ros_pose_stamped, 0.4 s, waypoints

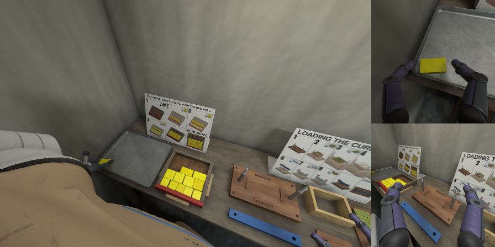R 358 -274 260, 63 77 -14, 77 -63 -1, 126, tips 0 -74 146, 0 74 147. L 153 637 55, 64 37 -67, 50 -87 0, 78, tips 0 47 146, 0 -47 147. Base. Head 33 45. Camera 78 45 730, 59 39 -71, 55 -84 0
right_pose: {position: {x: 0.3582, y: -0.2739, z: 0.2598}, orientation: {x: -0.682, y: -0.320, z: -0.592, w: 0.285}}
right_gripper: {position: 0.1261}
right_thumb: {thumb_x: 0.0000, thumb_y: -0.0744, thumb_z: 0.1461}
right_index: {index_x: 0.0000, index_y: 0.0736, index_z: 0.1467}
left_pose: {position: {x: 0.1533, y: 0.6372, z: 0.0553}, orientation: {x: -0.883, y: -0.237, z: -0.391, w: 0.103}}
left_gripper: {position: 0.0778}
left_thumb: {thumb_x: 0.0000, thumb_y: 0.0473, thumb_z: 0.1460}
left_index: {index_x: 0.0000, index_y: -0.0471, index_z: 0.1469}
base: {forward: 0.0000, left: 0.0000, turn_left: 0.000}
head: {pan: 0.576, tilt: 0.784}

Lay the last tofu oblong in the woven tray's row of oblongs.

right_pose: {position: {x: 0.3586, y: -0.2738, z: 0.2598}, orientation: {x: -0.682, y: -0.320, z: -0.592, w: 0.285}}
left_pose: {position: {x: 0.1569, y: 0.6374, z: 0.0476}, orientation: {x: -0.883, y: -0.239, z: -0.390, w: 0.105}}
left_gripper: {position: 0.0789}
left_thumb: {thumb_x: 0.0000, thumb_y: 0.0481, thumb_z: 0.1460}
left_index: {index_x: 0.0000, index_y: -0.0474, index_z: 0.1469}
